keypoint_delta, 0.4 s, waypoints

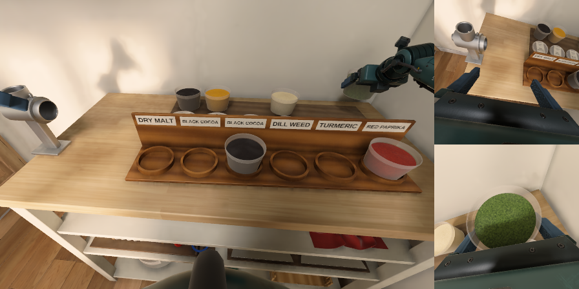R 503 278 625, 16 65 74, 98 -1 -21, 103. L -395 157 291, 7 71 70, 99 0 -10, 110. Base. Head -2 41. Camera 1248, 0 66 75, 100 0 0

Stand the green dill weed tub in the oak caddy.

R500499500513501497487501502 L500500500499500500499500500 B472561460
